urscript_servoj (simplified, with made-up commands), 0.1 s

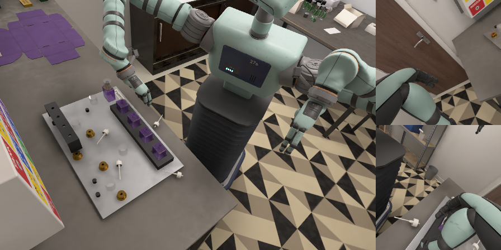R joints 110 99 -109 120 153 -58 -37, 393 -259 131, -18 4 -98, 26 97 0, 28, tips 13 10 105, 13 64 105, 5 36 63. L joints 98 92 -45 134 127 -110 104, 413 226 311, 0 0 -100, -100 0 0, 81, tips 13 10 103, 18 -89 104, 3 -90 105. Torso joints 185. Base. Camera 905 119 784, -60 -22 -77, -49 86 14
right: servoj([1.9143, 1.7245, -1.9020, 2.0977, 2.6713, -1.0165, -0.6538])
right: rq_move(167)
right: set_thumb([0.013, 0.010, 0.105])
right: set_index([0.013, 0.064, 0.105])
right: set_middle([0.005, 0.036, 0.063])
left: servoj([1.7133, 1.6015, -0.7941, 2.3395, 2.2201, -1.9218, 1.8197])
left: rq_move(0)
left: set_thumb([0.013, 0.010, 0.103])
left: set_index([0.018, -0.089, 0.104])
left: set_middle([0.003, -0.090, 0.105])
set_torso([0.185])
set_base([0.000, 0.000, 0.0000])

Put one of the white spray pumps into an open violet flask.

right: servoj([1.8497, 1.5361, -1.9247, 2.0130, 2.7672, -1.0717, -0.8657])
right: rq_move(173)
right: set_thumb([0.013, 0.011, 0.105])
right: set_index([0.013, 0.063, 0.105])
right: set_middle([0.005, 0.036, 0.062])
left: servoj([1.7126, 1.6018, -0.7939, 2.3394, 2.2201, -1.9208, 1.8190])
set_base([0.000, 0.000, 0.0001])
